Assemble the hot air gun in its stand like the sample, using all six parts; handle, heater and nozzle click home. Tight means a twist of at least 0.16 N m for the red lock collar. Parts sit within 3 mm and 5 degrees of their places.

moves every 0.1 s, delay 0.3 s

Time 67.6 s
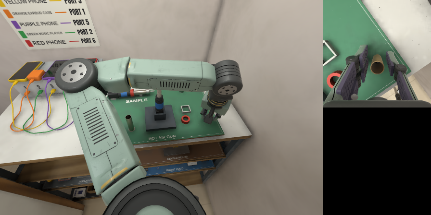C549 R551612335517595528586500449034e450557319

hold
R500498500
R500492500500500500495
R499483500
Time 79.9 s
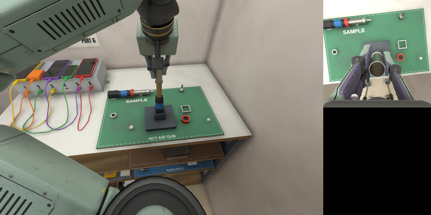C549 R498560338500592540600500499020e424535273

hold
hold
R500507500499500500500
R500514501498500500500
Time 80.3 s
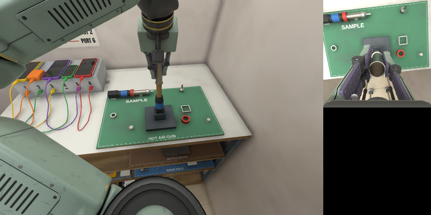C549 R498560339500595532600500499020e426534276

R500519501498500500500
R499521500e494515507
R499522499e492522511
R500522500e493520509
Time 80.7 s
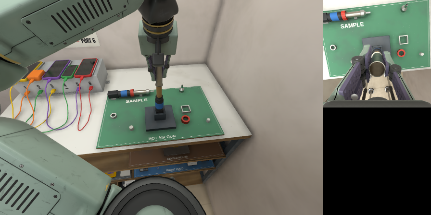C549 R498563339500595531600500499020e425535276

R500516500
R500509500
R500504500
hold
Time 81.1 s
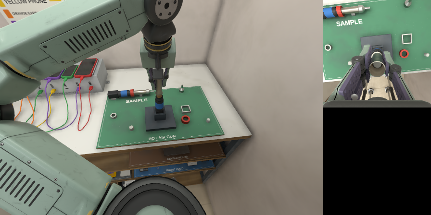C549 R498573339500595530600500499020e423543280

hold
hold
R500500500500500500516
hold
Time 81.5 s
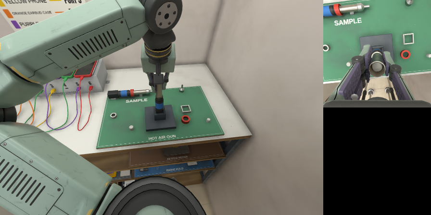C549 R498575339500595530600500499020e422544280

hold
hold
hold
hold
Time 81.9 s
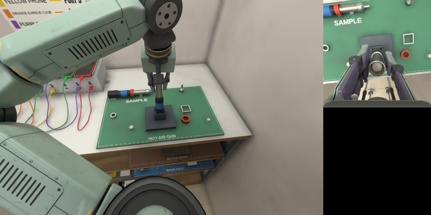C549 R498575339500595530600500499031e422544280

R500495500499498499525
R500486499499494498500
R501475499498486496500
R501465500497474493500
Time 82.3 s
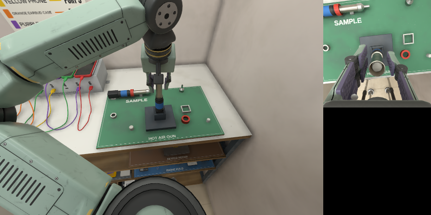C549 R498575339500596530600500500037e422544280

R509466499496467491500e517475504
R522475497496464491500e520484518
R533490497496464491500e521492528
R537505497495464492500e521498532
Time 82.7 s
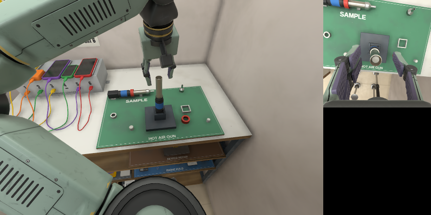C549 R499563339500597526596493528062e426537279

R536517496495464493500e519504533
R534525496496463493500e517511533
R529530497496463493500e513512526
R523534497495463494500e510513522
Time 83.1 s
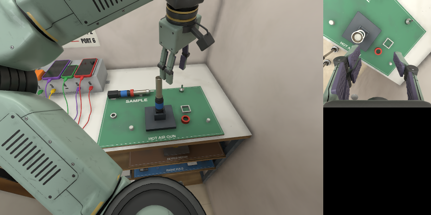C549 R512561338500598519567486573062e434532289

R516538498495463495500e506513517
R510540499496463495500e501518514
R505541499496462496500e498516509
R502541499496463497500e496521510
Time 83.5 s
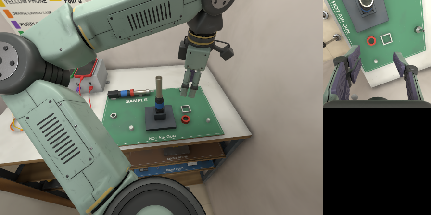C549 R524574336500599512517489598062e441537301

R500541499496464498500e496520509
R500541499496464498500
R500537499496469499500
R500527500498481499500
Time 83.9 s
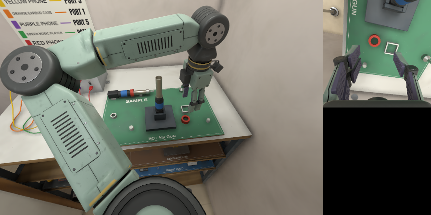C549 R526592336500600505463495593062e441544306

R500517500499491499500
R499507500
hold
R500500500500500500500
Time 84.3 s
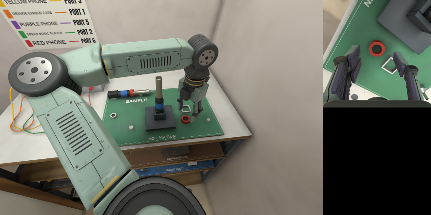C549 R526607335500600500431500572062e440548307

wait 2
Re501495498
Re503483493
Re505473488
Re507471487
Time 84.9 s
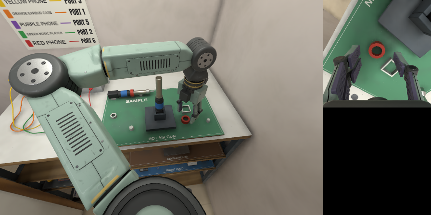C549 R526608335500600500430500571062e440548307

Re506477489
hold
hold
hold
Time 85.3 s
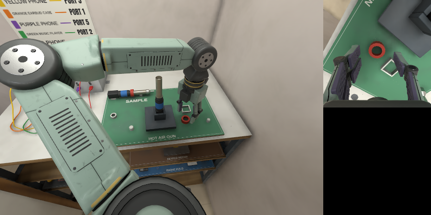C549 R526608335500600500430500571062e442539303

R500509500500500500489e498510506
R500518499e495523512
R500521499e494530514
R500517499e495527511
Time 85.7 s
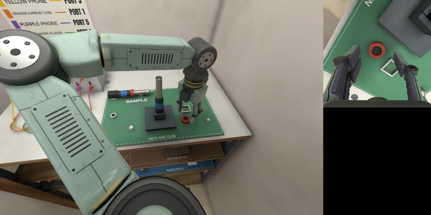C549 R526608335500600500430500571062e442536302

R500509500e498516507
R501503500
hold
R500500500500500500477
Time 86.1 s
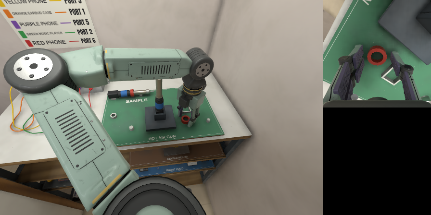C549 R526615335500600500430500571051e440547307

hold
hold
hold
hold
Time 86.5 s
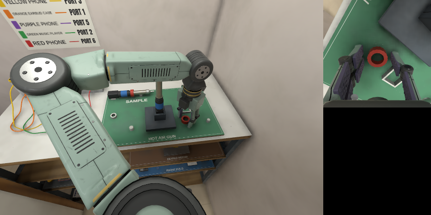C549 R526616335500600500430500571050e440548308

hold
hold
hold
R500498500500500500490
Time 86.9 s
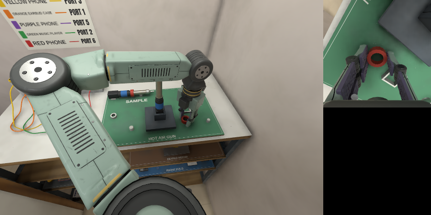C549 R526616335500600500430500571034e440548308

R500491500501498500500e499505501
R500481500501495500500e498508502
R500470500501490500500e499498498
R499461500502484500500e500497498
R498457500503482500500e501492496
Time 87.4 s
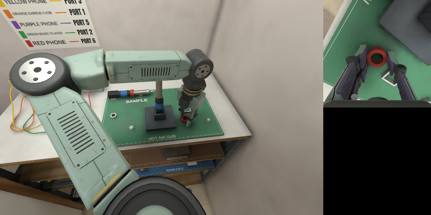C549 R526614335500600501429500570034e440549308

R497456501503481500500e502481491
R495456501503481500500e502476488
R494456500503481499500e501488494
R492457501503482498500e500491494
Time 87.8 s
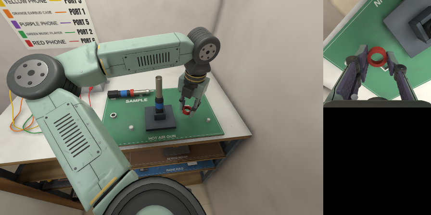C549 R526598335501600504416498554034e439548306

R489458502503482498500e500484488
R486458501503481499500e498479481
R481460501503481499500
R475466502503481498500
